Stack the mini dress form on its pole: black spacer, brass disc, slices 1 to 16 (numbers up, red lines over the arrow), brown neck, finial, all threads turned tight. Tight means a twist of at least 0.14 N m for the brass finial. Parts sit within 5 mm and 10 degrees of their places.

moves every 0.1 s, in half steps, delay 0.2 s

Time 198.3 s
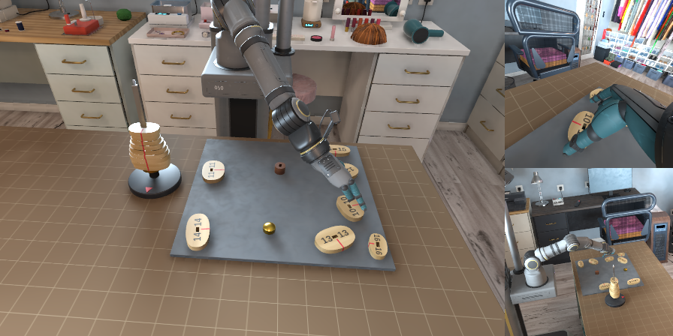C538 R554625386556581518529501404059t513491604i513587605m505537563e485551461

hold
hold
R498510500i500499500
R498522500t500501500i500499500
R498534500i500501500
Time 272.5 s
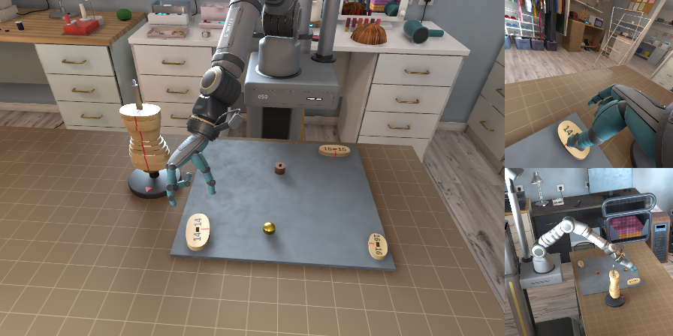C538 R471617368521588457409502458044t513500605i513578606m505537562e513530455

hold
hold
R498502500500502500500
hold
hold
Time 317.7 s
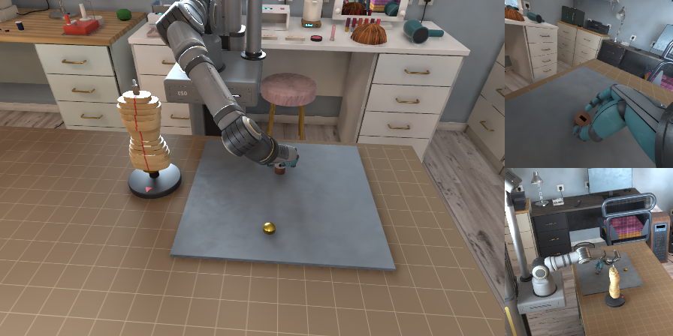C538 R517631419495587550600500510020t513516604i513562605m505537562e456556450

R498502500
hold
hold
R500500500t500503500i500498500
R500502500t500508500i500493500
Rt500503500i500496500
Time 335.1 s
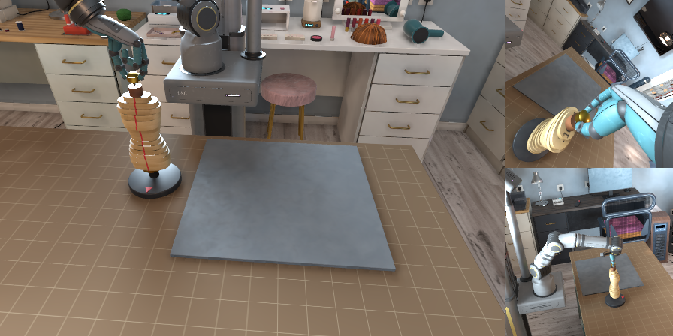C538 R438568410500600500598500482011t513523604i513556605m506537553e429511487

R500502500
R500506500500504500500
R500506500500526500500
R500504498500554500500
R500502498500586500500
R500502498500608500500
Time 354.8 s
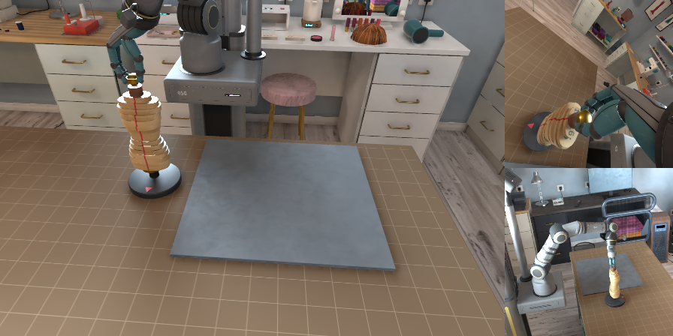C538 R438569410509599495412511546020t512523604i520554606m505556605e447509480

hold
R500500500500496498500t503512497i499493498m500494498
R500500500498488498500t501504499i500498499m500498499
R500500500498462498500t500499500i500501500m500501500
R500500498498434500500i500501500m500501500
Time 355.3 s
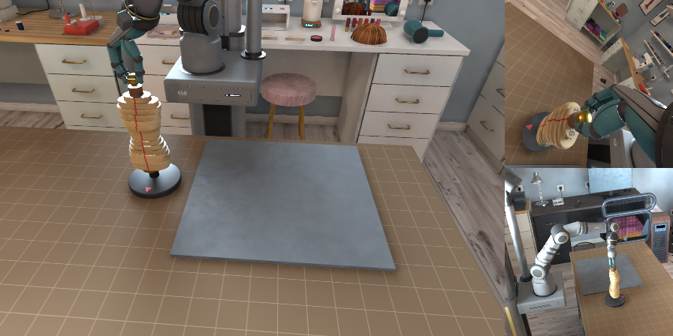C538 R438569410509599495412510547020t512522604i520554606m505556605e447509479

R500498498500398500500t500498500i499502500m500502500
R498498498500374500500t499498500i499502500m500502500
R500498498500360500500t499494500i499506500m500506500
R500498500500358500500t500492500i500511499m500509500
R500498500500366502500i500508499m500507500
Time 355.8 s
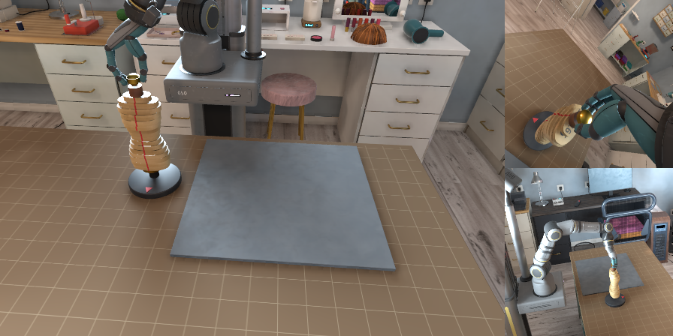C538 R438569410512599501401512487028t512519605i520559606m505560605e449503492

R498498500498376502500m500503500
R498498498498388502500
R498498498498398502500
R498498498498408502500i500499500
R498498498498412500500
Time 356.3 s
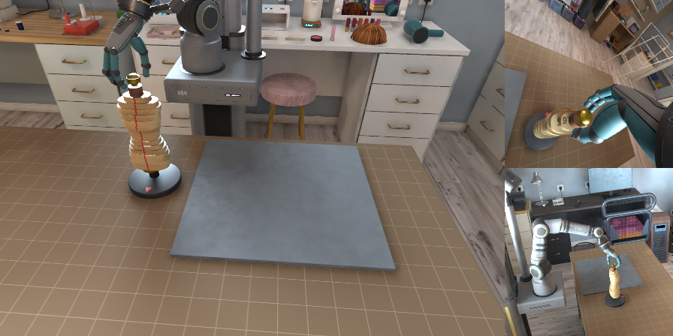C538 R438569410507599509441511420042t512512604i520567605m505566605e454499504

R498498498500414500500
R498498498500412500500
R498498498500408500500
R498498498498400500500
R500498498498388500500e440512473
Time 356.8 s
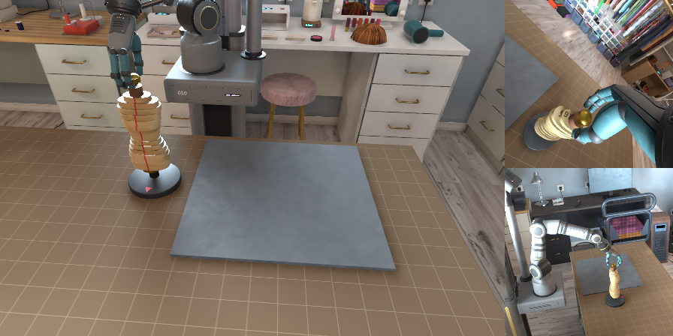C538 R438569410501599512494512401041t512512604i520566605m505566605e453499505

R500498498498374500500
R500498500498360500500
R500496500498352498500
R500498502500348498500
R500500502500346498500
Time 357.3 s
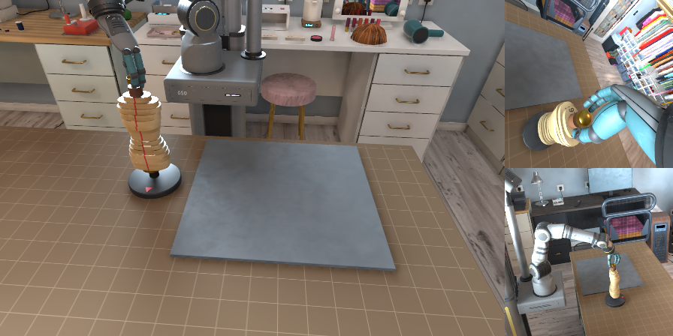C538 R438569410492599508567511427041t512512604i520566605m505566605e439503498

R498500502500346500500
R498502502500354500500
R498502502500392500500
hold
hold
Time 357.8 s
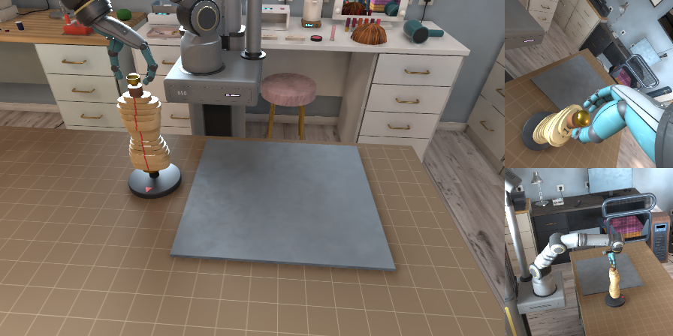C538 R438568410489599498598511514041t512512604i520566605m505566605e427516482

R500500500502492500500
hold
hold
hold
Rt500503500i500497500m500497500
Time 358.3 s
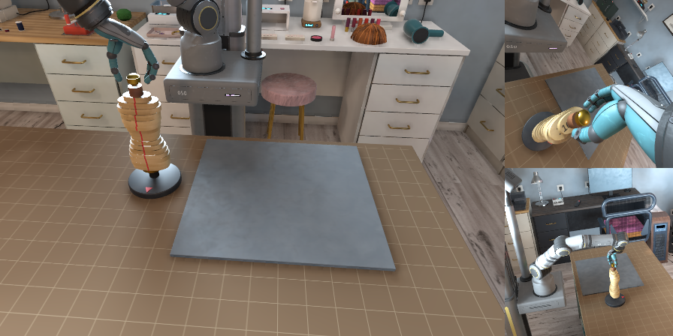C538 R438569410490599497596511525041t512512604i520566605m505566605e426518479

R498502502t500509500i500492500m500492500
Rt500512500i500488500m500488500
R498502502500504500500t500512500i500489500m500489500
R500502500500526500500t500503499i500499499m500498499
R500500498500556500500t501507498i500498499m500498498
R500500498500590500500t502513496i499496498m500495497
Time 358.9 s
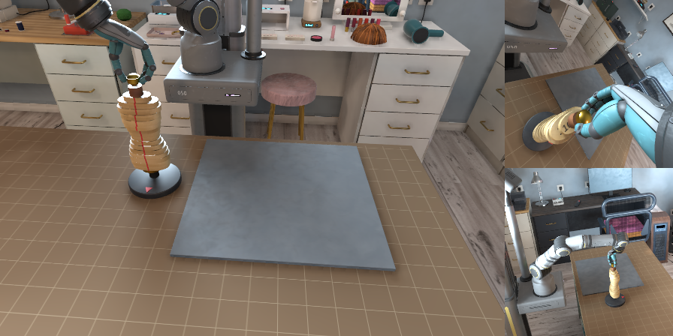C538 R438569410489599498596511524022t512521605i520555606m505556606e426517480

R500500498500614500500t502515496i499494499m500493498
R500500498500628500500t502515496i499493499m500492498
R498500498498634500500
R498500498498636500500
R497500497498636500500t502516495i499494498
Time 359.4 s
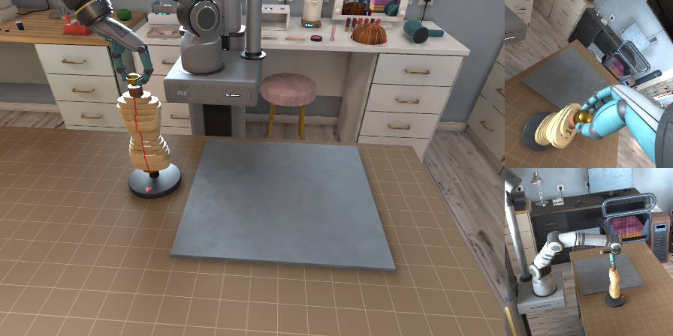C538 R438569410490599505593511464020t512522604i520555605m506555605e433507492

R496500499500634500500
R496500499500630500500
R496498499500620500500
R498498500498608500500
R498498500498596502500
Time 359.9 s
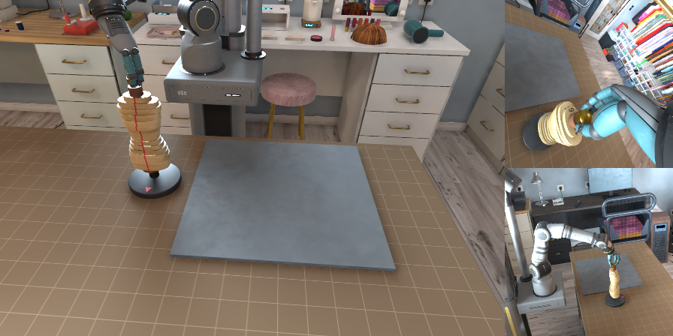C538 R438569410497599511532512406020t512523604i520555605m506556605e449500503

R498500500498588502500t504515496m499492497
R498498500500584502500t504513496m499493497
R498500500500582500500t503515496m500492497
R498500500500584500500
R498500500500588500500
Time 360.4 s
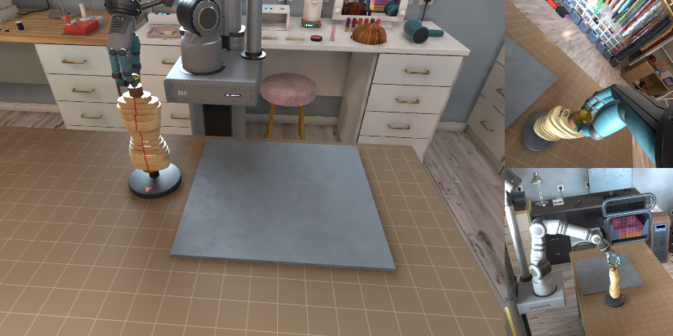C538 R438569410503599510471511405020t513523604i520555605m505555605e455499505

R498500500500594500500
R498500500500602500500
R498500500500612500500
R498500500500622502500e464524429
R498500500500630502500
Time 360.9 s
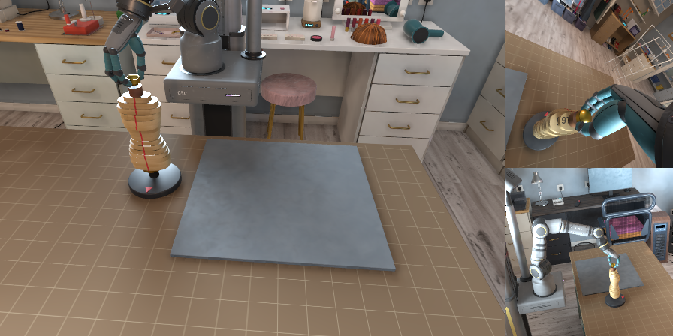C538 R438569410509599508428511432020t513523604i520555605m506555605e453499502

R500500502500636502500
R500500502502638500500
R500500502502632500500
R500500502502598500500
R500500500502560500500
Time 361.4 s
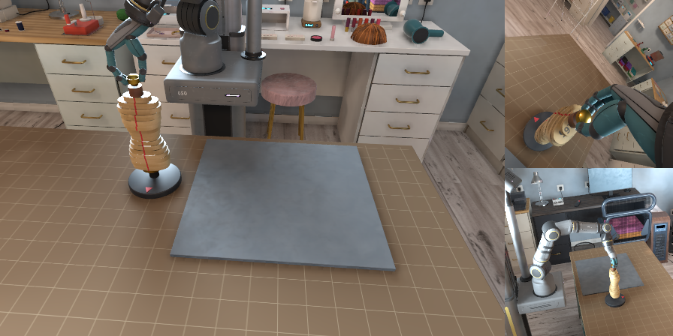C538 R438569410511599497402512515020t512523604i520555605m506555605e447506485

hold
hold
Rt503510497i499496499m499495498
hold
Rt503508498i499497499m500496499
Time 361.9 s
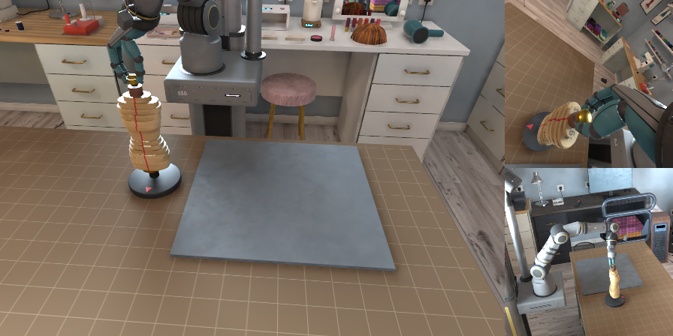C538 R438569410509599494413511548020t512523604i520555605m506555605e446510480

R498500500500496500500t500503500i500499500m501499500
R498500500500486500500t499500500i501500500m501500500
R498500500500462500500t499499500i500501500m500501500
R498498498500434500500t500499500i500502500m500502500
R498498498500400500500t500498500i500503500m500502500
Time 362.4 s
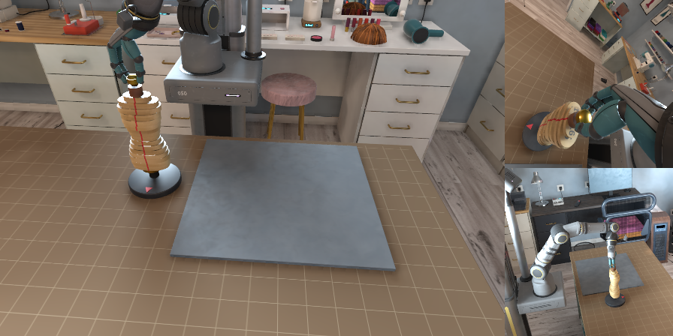C538 R438569410509599495411511545023t512521605i521556605m506557605e447509481

R500498498500374500500t500495500i500506500m500505500
R500498500500360500500t500492500i500508500m500508500
R500498500500358500500
R500498500500366502500
R500498500500376502500
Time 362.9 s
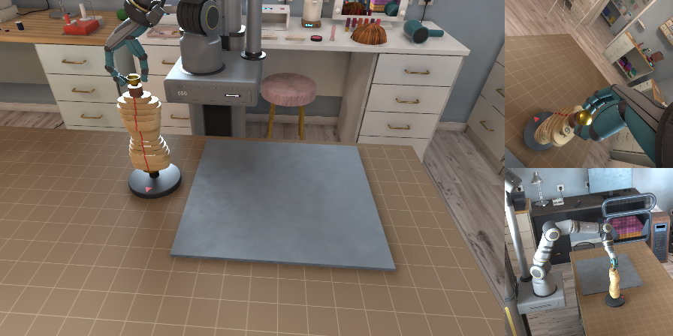C538 R438569410511599502403512478036t512515605i521564605m505564605e450502495

R498498498498388502500
R498498498498398500500
R497498497498406500500
R498498498498412500500
R498498498498414502500
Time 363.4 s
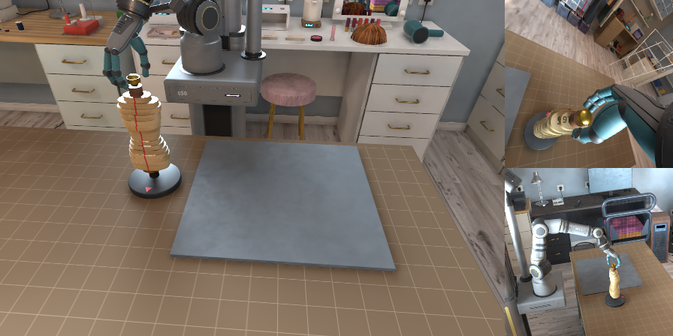C538 R438569410507599509441511420041t512512605i521566605m505566605e454499504

R498498498500414502500
R500498498500408500500
R500498498500400500500e457506481
R500498498500386500500
R500498498498374500500
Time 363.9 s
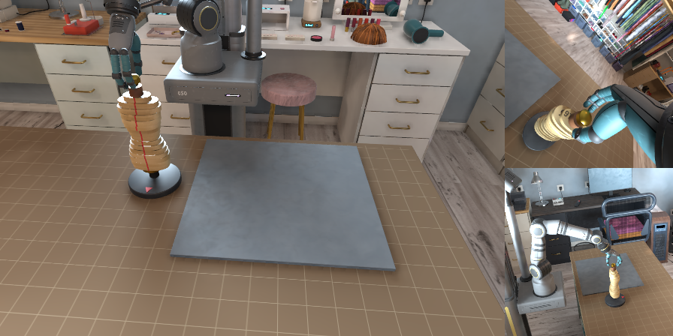C538 R438569410500599512499512401041t512512605i521566605m505566605e452499504

R500498500498360498500
R500498500498352498500
R500498502498348498500
R500500502500346498500
R498500502500346500500
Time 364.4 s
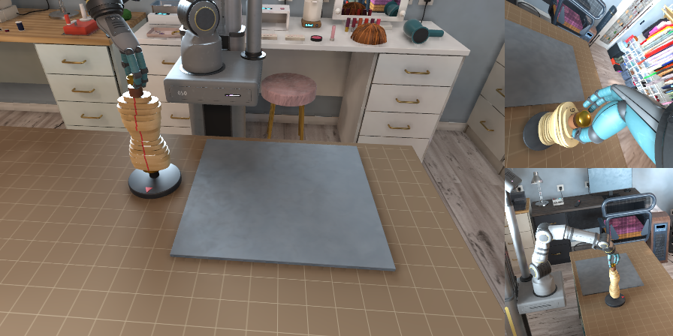C538 R438569410492599508574511434041t512512605i521566605m505566605e436505495

R498502502500354500500
R496502501500392500500
hold
R500500500502472500500
R500500500
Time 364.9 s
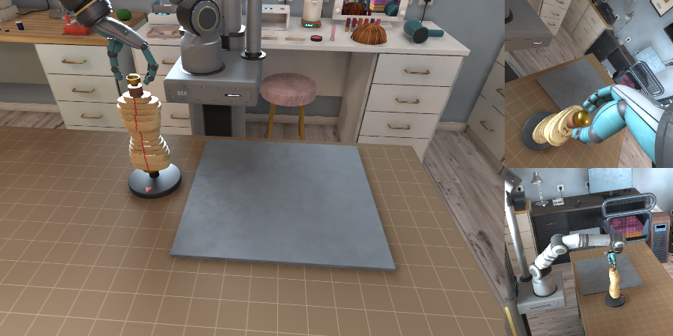C538 R438569410489599498598511518041t512512605i521566605m505566605e427517480

hold
hold
R500502500t501504500i499497500m500497500
Rt501510500i499492500m500491500
R500504500t500513500i500488500m500488500
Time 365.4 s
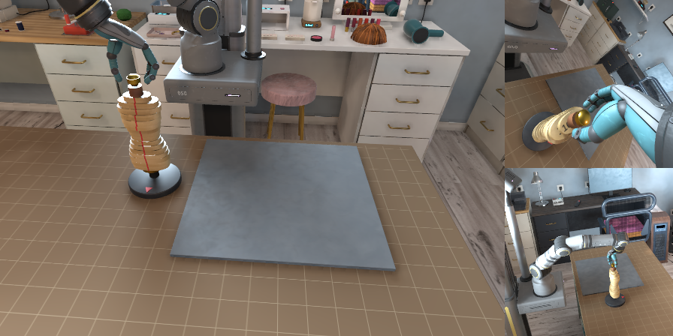C538 R438569410489599497596511526040t512513605i520565605m505565605e427518479

R500502500500506500500t500507500i500493500m500494500
R500502500500528500500t500504499i500499500m500498499
R500500500500558500500t501510497i499498499m500497498
R500500498500590500500t502516495i499495498m500494497
R500498498500614500500t502514496
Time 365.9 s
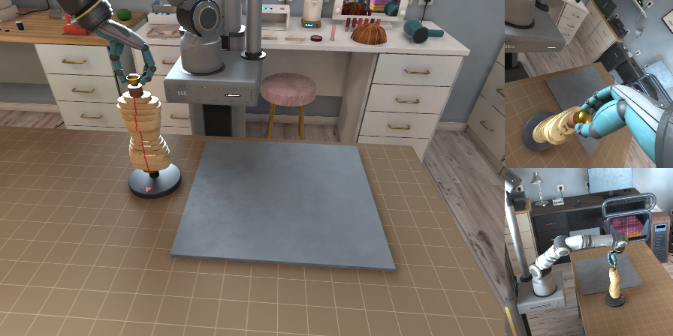C538 R438569410489599499598511515022t512522604i520556605m506557605e427516481

R500498498500628500500t502515496i499493498m499493498
R500498498498634500500
R498498498498636500500
R498498498498636500500
R496498499498634500500
